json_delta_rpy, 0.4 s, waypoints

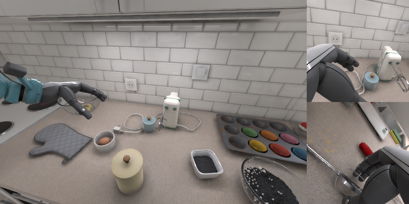R 414 -743 21, -13 1 -99, -6 -100 0, 42, tips 15 18 124, 21 75 125, 4 76 125. L 483 188 260, -3 -77 -64, -100 5 -1, 92, tips 15 7 124, 21 -100 126, 4 -100 125. Base. Head 0 31. Camera 161 0 468, 85 0 -52, 0 -100 0

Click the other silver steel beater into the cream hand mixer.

{"right": {"grip": 0.31, "thumb": {"thumb_x": 0.1, "thumb_y": 5.7, "thumb_z": 0.0}, "index": {"index_x": 0.0, "index_y": -8.3, "index_z": 0.0}, "middle": {"middle_x": 0.0, "middle_y": -8.3, "middle_z": 0.0}}, "left": {"position": {"x": -0.3, "y": -0.2, "z": 0.0}, "thumb": {"thumb_x": 0.1, "thumb_y": 0.2, "thumb_z": 0.0}, "index": {"index_x": -0.1, "index_y": 0.1, "index_z": 0.0}, "middle": {"middle_x": 0.0, "middle_y": -0.2, "middle_z": 0.0}}}
